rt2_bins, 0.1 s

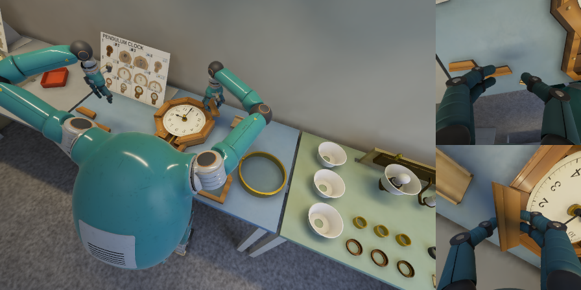R 554 -126 106, 0 0 -100, -55 83 0, 31, tips 0 -24 145, 12 24 146, -12 24 146. L 355 351 203, 1 0 -100, -38 -93 -1, 43, tips 0 31 145, 12 -29 146, -12 -30 146. Base. Camera -227 -301 907, 56 9 -82, 26 -96 7

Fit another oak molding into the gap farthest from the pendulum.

0 128 130 122 128 128 128 222 128 128 128 128 128 128 128 128 128 128 128 128 128 128 128 169 128 128 128 128 128 128 128 128 128 128 128 128
